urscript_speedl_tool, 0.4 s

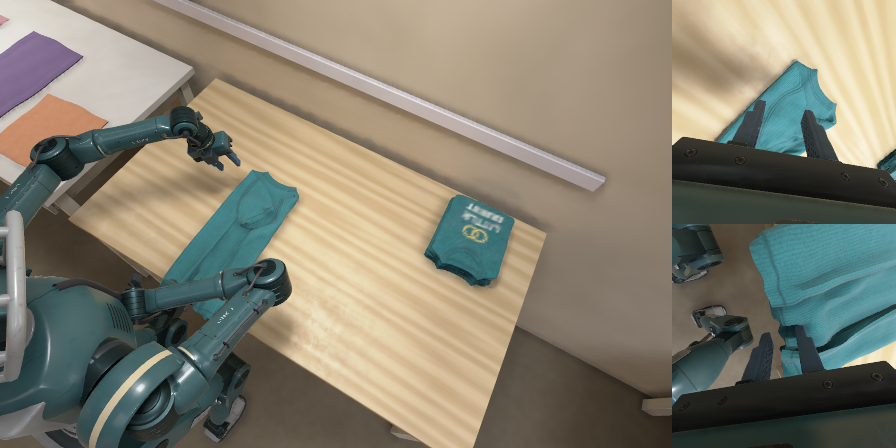R -376 1026 288, 18 94 29, 45 -34 82, 28. L -289 921 676, 30 95 11, 95 -31 8, 45. Base. Camera 1844, 3 89 46, 100 -3 0

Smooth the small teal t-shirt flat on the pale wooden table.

speedl(in_tool([-0.004, 0.010, -0.054, 0.13, 0.01, 0.02]), a=5) # right
rq_move(175) # right
speedl(in_tool([0.000, 0.000, 0.000, 0.00, 0.00, 0.00]), a=5) # left
rq_move(151) # left
set_base([0.000, 0.000, 0.000])
